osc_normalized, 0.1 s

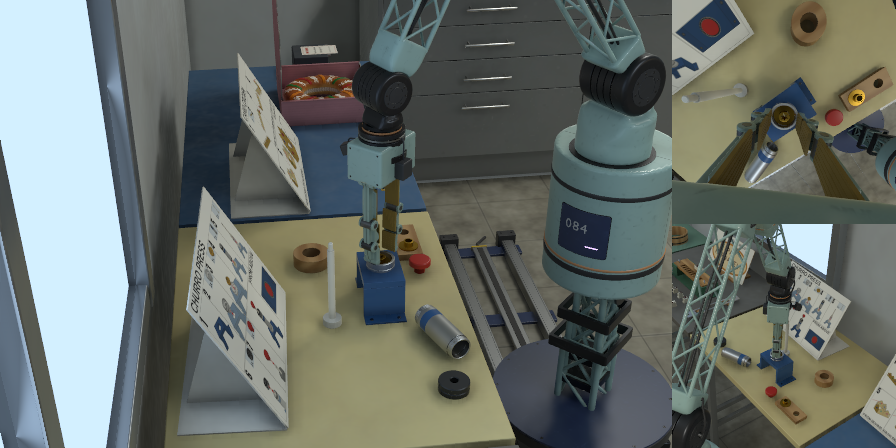R 661 -202 975, 0 0 -100, -100 -3 0, 50. Base. Camera 2008 784 1993, -67 -55 -50, -63 78 -2

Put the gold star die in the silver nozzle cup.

[0.026, 0.110, 0.022, 0.009, -0.005, -0.061, 0.20, 0.000, 0.000, 0.000]
